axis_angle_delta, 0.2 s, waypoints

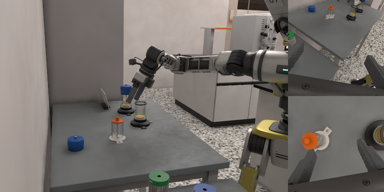R 341 -551 155, 21 -36 -91, -95 -29 -10, 74. L 405 67 278, -4 -92 -38, -100 7 -7, 110. Camera 1203 148 452, -78 -58 -25, -60 80 2

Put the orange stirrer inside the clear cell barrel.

right position: 2.2 0.7 -0.3; rotation: -0.51 -0.07 0.86 9.3
left position: 0.0 0.0 0.0
